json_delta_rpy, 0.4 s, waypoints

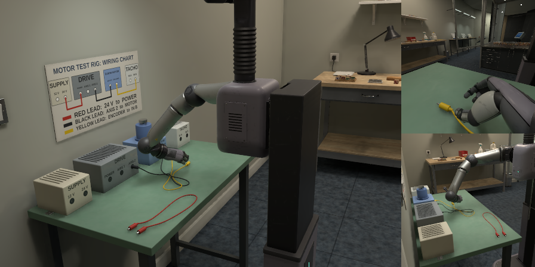R 460 -298 53, 12 -75 -65, -99 -15 0, 14, tips 12 20 104, 13 58 105, 5 37 62, -9 34 56. Base. Camera -355 1034 660, 45 -84 -30, -88 -47 -3

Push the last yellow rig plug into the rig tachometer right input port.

{"arm": {"position": {"x": 5.6, "y": -43.3, "z": -21.8}, "rotation": {"roll": -0.2, "pitch": -0.1, "yaw": -3.8}, "thumb": {"thumb_x": 0.1, "thumb_y": -0.2, "thumb_z": 0.0}, "index": {"index_x": -0.1, "index_y": 0.3, "index_z": 0.0}, "middle": {"middle_x": -0.1, "middle_y": 0.1, "middle_z": 0.2}, "ring": {"ring_x": 0.0, "ring_y": 0.1, "ring_z": -0.6}}, "base": {"forward": 0.1, "left": 0.0, "turn_left": 0.0}}
